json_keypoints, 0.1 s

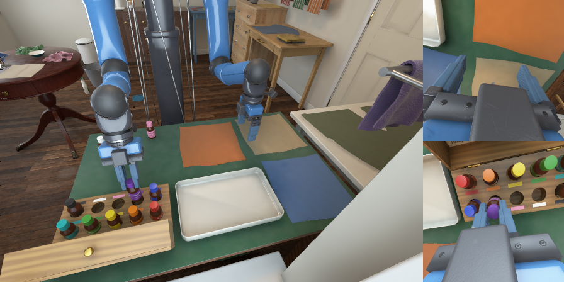R 663 -165 122, 34 -1 -94, -1 -100 0, 21. L 499 244 111, 0 0 -100, -100 0 0, 94. Base. Camera 1023 -44 569, -71 21 -67, 25 97 3
{"right": {"points": [621.7, -163.9, 234.4, 662.9, -144.1, 121.5, 662.2, -185.5, 121.6]}, "left": {"points": [498.8, 244.3, 231.5, 441.7, 244.2, 111.5, 555.7, 244.0, 111.4]}, "base": [0.0, 0.0, 0.000]}

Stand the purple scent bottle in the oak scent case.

{"right": {"points": [622.4, -164.0, 226.8, 663.9, -154.9, 114.1, 663.6, -175.0, 114.2]}, "left": {"points": [498.3, 244.3, 231.8, 441.2, 244.1, 111.9, 555.2, 244.0, 111.8]}, "base": [-0.2, -0.1, 0.000]}
